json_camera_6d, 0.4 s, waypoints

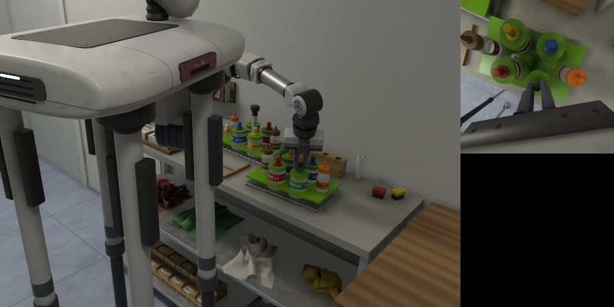R 215 33 1343, 1 77 64, 99 7 -10, 14. Base. Camera 709, 2 -91 -42
{"arm": {"position": [0.215, 0.033, 1.343], "rotation": [0.116, -0.632, 0.766, 0.993, 0.066, -0.096], "gripper": 0.014}, "base": [0.000, 0.000, 0.000]}

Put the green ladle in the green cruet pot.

{"arm": {"position": [0.215, 0.037, 1.344], "rotation": [0.115, -0.632, 0.766, 0.993, 0.065, -0.096], "gripper": 0.026}, "base": [0.000, 0.000, 0.000]}
